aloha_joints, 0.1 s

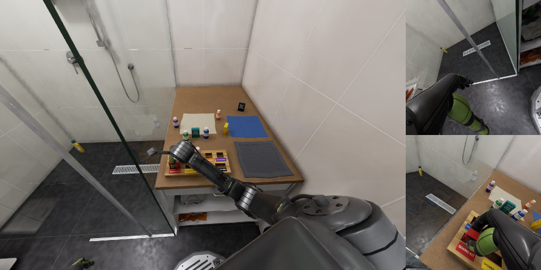R joints 27 12 -32 107 4 -89 56, 516 -86 884, 7 23 -97, 96 -30 0, 16, tips 15 30 125, 20 62 125, 4 60 125, -13 58 122, -28 58 109. L joints -30 42 -3 120 22 -57 26, 280 321 723, -17 0 -98, -99 0 17, 96, tips 15 12 123, 21 -106 124, 4 -106 125, -13 -107 122, -28 -104 102. Torso joints 447. Base. Head -27 42. Camera 95 -36 1423, 66 -34 -67, -45 -89 0
[-0.524, 0.730, -0.047, 2.095, 0.388, -1.003, 0.446, 1.00, 0.015, 0.012, 0.123, 0.021, -0.106, 0.124, 0.004, -0.106, 0.125, -0.013, -0.107, 0.122, -0.028, -0.104, 0.102, 0.464, 0.214, -0.555, 1.862, 0.068, -1.562, 0.971, 0.16, 0.015, 0.030, 0.125, 0.020, 0.062, 0.125, 0.004, 0.060, 0.125, -0.013, 0.058, 0.122, -0.028, 0.058, 0.109, 0.447, 0.000, 0.000, 0.000, -0.471, 0.732]

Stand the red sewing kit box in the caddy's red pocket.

[-0.524, 0.730, -0.047, 2.094, 0.388, -1.004, 0.446, 1.00, 0.015, 0.012, 0.123, 0.021, -0.106, 0.124, 0.004, -0.106, 0.125, -0.013, -0.107, 0.122, -0.028, -0.104, 0.102, 0.464, 0.214, -0.555, 1.861, 0.068, -1.561, 0.971, 0.20, 0.015, 0.028, 0.125, 0.020, 0.064, 0.125, 0.004, 0.063, 0.125, -0.013, 0.061, 0.122, -0.028, 0.061, 0.109, 0.447, 0.000, 0.000, 0.000, -0.474, 0.730]
